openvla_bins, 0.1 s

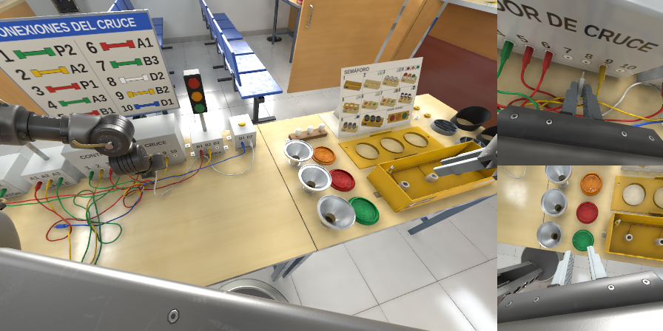R 432 3 404, -25 30 92, 81 -46 36, 26. L -349 7 697, -16 10 98, 96 -23 18, 12. Base. Camera 615, 0 -62 -78

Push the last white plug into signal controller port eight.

128 128 128 128 128 128 60 128 128 128 128 128 127 0 128 128 128
